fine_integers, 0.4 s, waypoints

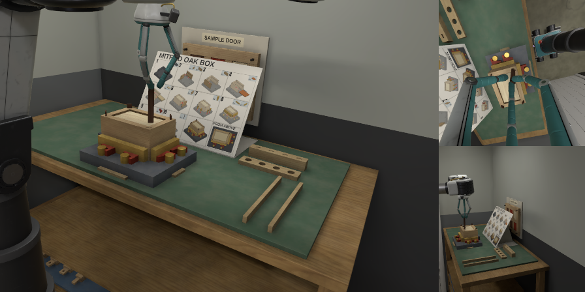R 424 4 254, 1 0 -100, -70 71 0, 7, tips 0 -17 200, 6 3 200, -6 3 200. Base. Camera -257 -544 456, 82 41 -39, 48 -88 8
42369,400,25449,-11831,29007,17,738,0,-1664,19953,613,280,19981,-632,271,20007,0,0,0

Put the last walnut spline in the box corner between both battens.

42022,615,24941,-12013,28956,160,0,0,-1678,19957,-263,216,19689,236,204,19719,2,7,-1
